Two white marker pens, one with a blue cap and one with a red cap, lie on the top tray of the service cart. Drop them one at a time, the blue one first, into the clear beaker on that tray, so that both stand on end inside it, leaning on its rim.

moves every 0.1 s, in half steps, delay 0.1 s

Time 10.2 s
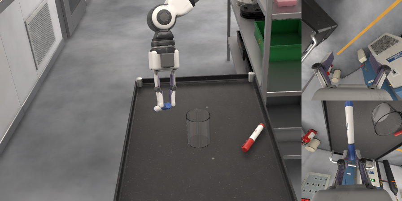C531 R501642486500587451597511521016e570566545 L618610351500600500566500425096e678553403

R548458521462498485500
R548464523460498485500
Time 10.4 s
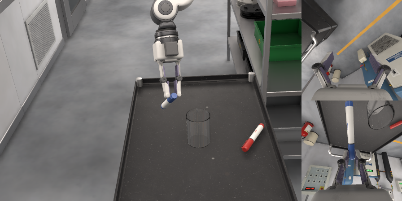C531 R506637488505580440598509520016e571564554 L618609351500600500566500425096e678553403

R547474525460498483500
R545480525460498483500
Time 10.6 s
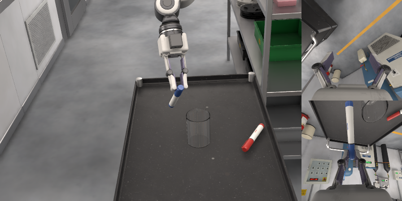C531 R510634491509571430598507519016e572565563 L618610351500600500566500425096e678553403

R544486523462498485500
R542492521464498487500
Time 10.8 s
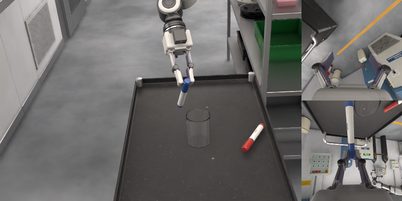C531 R515633493513560421598504519016e572568571 L618609351500600500566500425096e678553403

R538496519466498487500
R530498515472498489500
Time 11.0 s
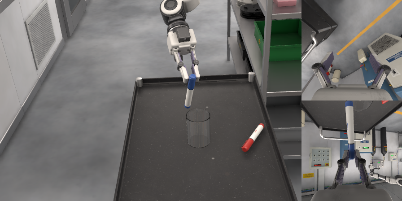C531 R518632495516549414598502519016e573572578 L618609351500600500566500425096e678553403

R520498510482500492500
R514498506488500496500
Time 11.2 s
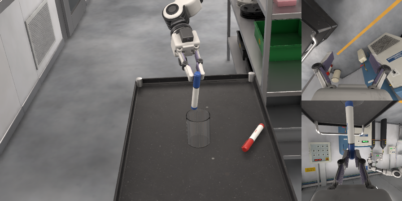C531 R521632496518540410598500519016e573575581 L618609351500600500566500425096e678553403

hold
R506498500
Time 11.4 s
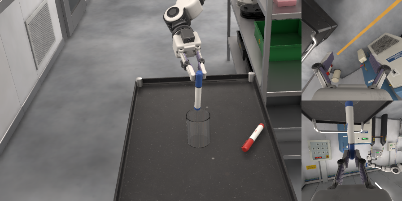C531 R522632497518536409598500519016e573576582 L618610351500600500566500425096e678553403

hold
hold
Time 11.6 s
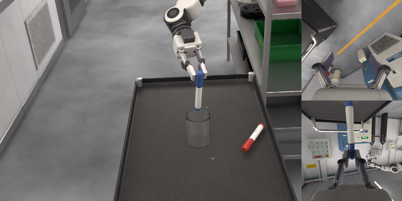C531 R522632497518536409598500519016e573576582 L618610351500600500566500425096e678553403

hold
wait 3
R502498500
